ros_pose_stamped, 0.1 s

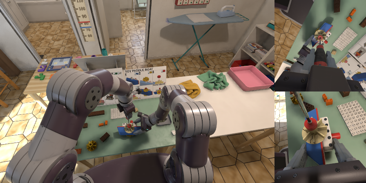R 384 -76 69, 13 66 -74, 99 -17 1, 69. L 383 -32 272, 1 -2 -100, 93 36 1, 30. Base. Camera 18 -16 901, 63 -12 -77, -19 -98 0
right_pose: {position: {x: 0.3836, y: -0.0756, z: 0.0694}, orientation: {x: -0.712, y: -0.603, z: -0.281, w: 0.227}}
right_gripper: {position: 0.0694}
left_pose: {position: {x: 0.3827, y: -0.0317, z: 0.2715}, orientation: {x: 0.566, y: 0.824, z: -0.003, w: 0.010}}
left_gripper: {position: 0.0304}
base: {forward: 0.0000, left: 0.0000, turn_left: 0.000}

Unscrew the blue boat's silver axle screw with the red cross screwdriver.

right_pose: {position: {x: 0.3834, y: -0.0756, z: 0.0698}, orientation: {x: -0.712, y: -0.602, z: -0.281, w: 0.228}}
right_gripper: {position: 0.0591}
left_pose: {position: {x: 0.3824, y: -0.0313, z: 0.2686}, orientation: {x: 0.558, y: 0.830, z: -0.001, w: 0.011}}
left_gripper: {position: 0.0207}
base: {forward: -0.0001, left: 0.0000, turn_left: 0.000}
